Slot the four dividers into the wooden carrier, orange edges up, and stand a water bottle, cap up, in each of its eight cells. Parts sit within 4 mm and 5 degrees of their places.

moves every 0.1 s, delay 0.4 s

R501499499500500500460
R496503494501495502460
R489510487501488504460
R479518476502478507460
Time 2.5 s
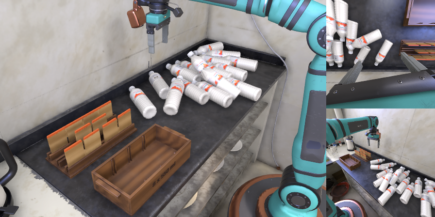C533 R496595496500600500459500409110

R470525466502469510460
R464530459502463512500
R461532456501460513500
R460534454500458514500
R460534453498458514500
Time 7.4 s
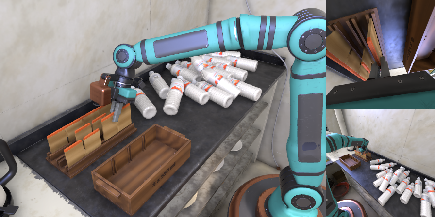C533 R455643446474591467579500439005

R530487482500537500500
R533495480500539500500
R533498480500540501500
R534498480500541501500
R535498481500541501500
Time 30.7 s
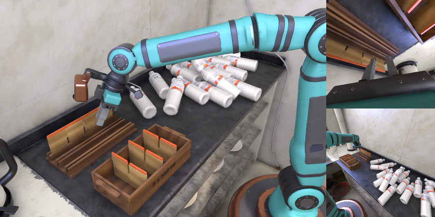C533 R444635432459590487531500405030

R472498519499476501500
R484498511500485501500
hold
hold
hold
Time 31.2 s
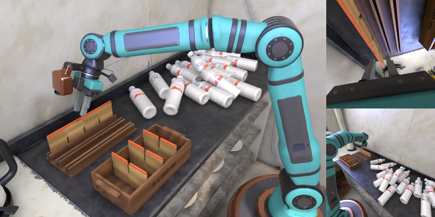C533 R426635444470590468573500432030

hold
hold
R497510496
R494522491
R491534488
R491539488
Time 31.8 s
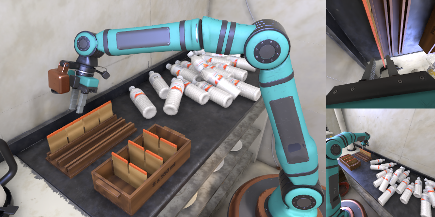C533 R423635446473590465579501439030

R494537490
R496532493
R498523495
R499512498500500500470
hold
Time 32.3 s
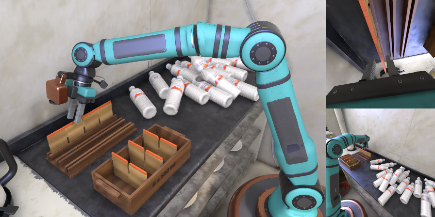C533 R420644442473590465579500439030

hold
hold
R501497500
R501485500
R501470500
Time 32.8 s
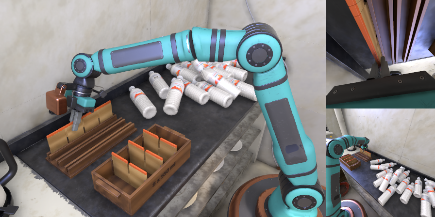C533 R419652441473590465579500439005

R501449501
R503435500
R509429496
R517431489
R534449477
R549469466
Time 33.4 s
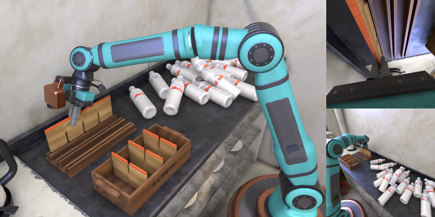C533 R419643441473590465579500439005

R562488458
R568497454
R570500452
R570501453
R570501452
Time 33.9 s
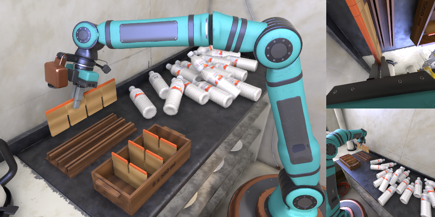C533 R429624434473590465579500439005

R570502453
R569502453
R567502455
R558501461
R547500468
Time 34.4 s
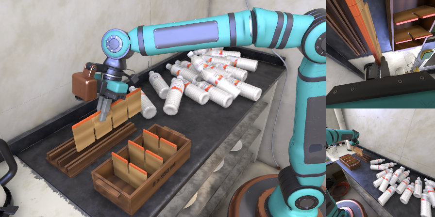C533 R454624416472590465579501439005

R531500480
hold
R508499496
hold
hold
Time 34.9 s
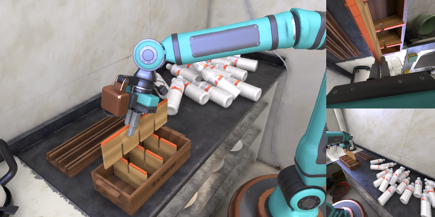C533 R475625401472590465579501439005

hold
R502504499
R502511498
R502520498
R502527499500500499500
R501536500
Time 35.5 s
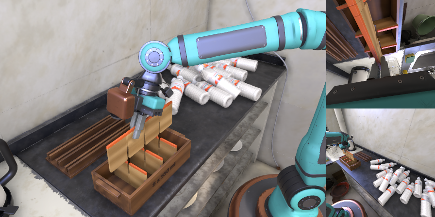C533 R478625399473590465579500439005

R501542500
R501548500500500500500
R502547501
R502541501
R502532501
